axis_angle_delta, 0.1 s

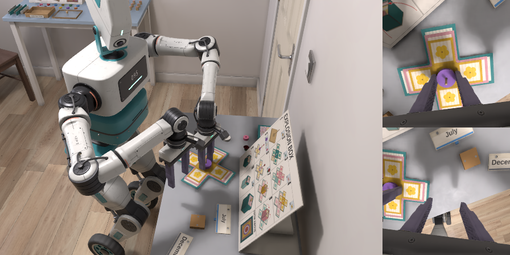R 420 -220 102, 0 0 -100, -24 -97 0, 66. L 459 -50 28, 1 0 -100, -23 -97 0, 43. Base. Camera 792 -973 1046, -30 70 -65, 92 39 -1

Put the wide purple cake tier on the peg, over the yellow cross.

right position: 0.0 0.0 0.0
left position: 0.0 0.0 0.0; gripper: 5.6
base: 0.0 0.0 0.0
